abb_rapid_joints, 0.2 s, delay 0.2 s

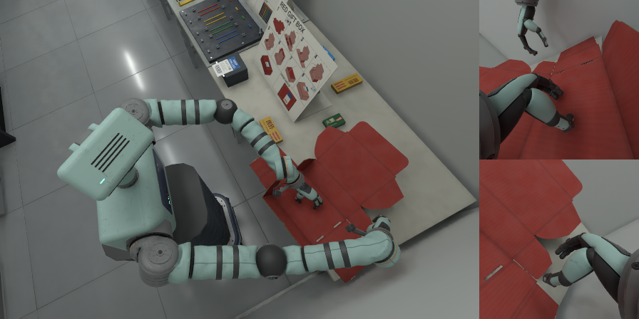R joints 72 29 10 35 62 -91 -4, 707 -314 934, -7 6 -100, 92 39 -4, 44, tips 13 11 104, 18 68 105, 4 68 105. L joints 84 14 -78 66 70 -41 56, 557 -165 866, -4 -26 -96, -78 62 -13, 44, tips 13 -11 101, 18 -67 105, 3 -68 106. Torso joints 229. Base. Camera 350 -337 1859, 1 40 -92, 95 -29 -11
T_ROB_R: MoveAbsJ [72.4,29.1,10.2,35.4,61.9,-91.2,-4.1], vmax, fine, tool0;
T_ROB_R: g_MoveTo 43.9;
T_ROB_R: Set_thumb [12.7,11.1,104.5];
T_ROB_R: Set_index [17.6,67.6,105.2];
T_ROB_R: Set_middle [3.6,67.7,105.3];
T_ROB_L: MoveAbsJ [84.2,14.4,-78.3,65.8,70.2,-41.3,55.6], vmax, fine, tool0;
T_ROB_L: g_MoveTo 44.0;
T_ROB_L: Set_thumb [13.2,-11.1,100.8];
T_ROB_L: Set_index [18.0,-67.1,105.5];
T_ROB_L: Set_middle [3.0,-68.1,105.5];
Set_torso [229.0];
Set_base [0.0,0.0,0.0];

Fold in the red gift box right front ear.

T_ROB_R: MoveAbsJ [83.4,30.0,7.7,10.9,57.7,-75.5,-17.6], vmax, fine, tool0;
T_ROB_R: g_MoveTo 44.2;
T_ROB_R: Set_thumb [12.7,10.6,104.5];
T_ROB_R: Set_index [17.3,67.2,105.6];
T_ROB_R: Set_middle [3.7,67.8,105.4];
T_ROB_L: MoveAbsJ [83.5,14.3,-78.5,65.6,68.7,-40.4,55.7], vmax, fine, tool0;
T_ROB_L: g_MoveTo 55.8;
T_ROB_L: Set_thumb [9.4,0.8,101.4];
T_ROB_L: Set_index [18.0,-67.8,105.5];
T_ROB_L: Set_middle [3.2,-67.8,105.2];
Set_base [0.1,0.1,0.0];
